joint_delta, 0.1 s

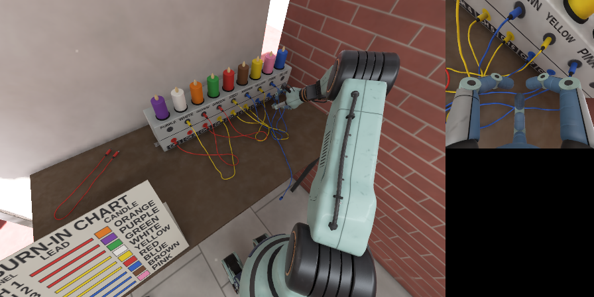R joints 49 51 77 71 52 -26, 550 -397 112, 69 25 -69, 33 -94 0, 24, tips 0 -20 133, 17 10 133, -18 10 133. Torso joints 270. Base. Head -28 54. Camera 38 175 711, 52 -28 -81, -47 -88 0

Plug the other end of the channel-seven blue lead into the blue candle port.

R499409625443432577501t500500500i501500500m500501500 B500500500
